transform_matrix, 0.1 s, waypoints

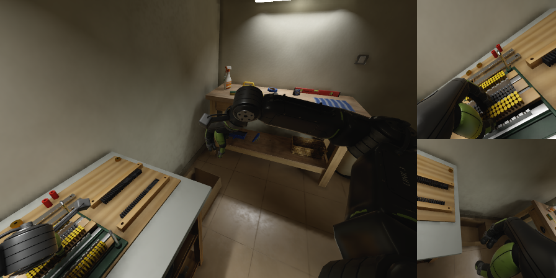R 467 -285 262, -1 0 -100, 100 0 -1, 30, tips 15 24 124, 24 69 125, 6 69 125, -10 40 66, -21 39 59. L 501 222 81, 13 1 -99, -79 -60 -11, 16, tips 15 -31 124, 24 -62 125, 6 -63 125, -10 -42 56, -22 -42 51. Base. Camera 101 -45 590, 73 -42 -54, -50 -87 0
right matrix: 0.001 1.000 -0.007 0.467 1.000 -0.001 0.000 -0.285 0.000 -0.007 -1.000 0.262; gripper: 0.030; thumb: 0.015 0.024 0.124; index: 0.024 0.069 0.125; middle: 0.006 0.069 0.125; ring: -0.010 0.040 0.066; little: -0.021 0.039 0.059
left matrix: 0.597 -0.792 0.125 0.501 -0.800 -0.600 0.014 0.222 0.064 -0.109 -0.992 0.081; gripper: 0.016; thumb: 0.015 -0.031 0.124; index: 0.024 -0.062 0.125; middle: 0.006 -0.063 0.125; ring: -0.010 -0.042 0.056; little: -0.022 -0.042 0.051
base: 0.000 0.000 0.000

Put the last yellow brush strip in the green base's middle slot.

right matrix: 0.001 1.000 -0.006 0.467 1.000 -0.001 -0.001 -0.285 -0.001 -0.006 -1.000 0.262; thumb: 0.015 0.025 0.124; little: -0.021 0.040 0.059
left matrix: 0.598 -0.796 0.096 0.496 -0.801 -0.598 0.031 0.223 0.032 -0.095 -0.995 0.076; gripper: 0.002; thumb: 0.017 -0.046 0.120; index: 0.023 -0.055 0.124; middle: 0.006 -0.056 0.122; ring: -0.010 -0.041 0.057
